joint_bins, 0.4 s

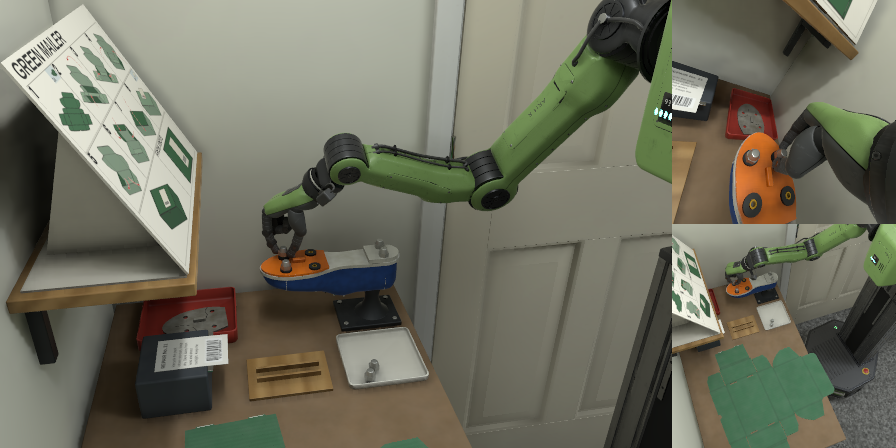R joints 18 25 92 -78 37, 570 -379 938, 5 -4 -100, 78 -62 6, 7, tips 16 31 124, 16 62 126, 6 45 62, -10 43 56. Torso joints 794. Base. Camera 776 566 1494, -28 -84 -46, -95 31 0

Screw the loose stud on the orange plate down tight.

128 128 128 128 128 31 129 126 128 128 130 128 128 128 129 128 127 130 128 128 128 128
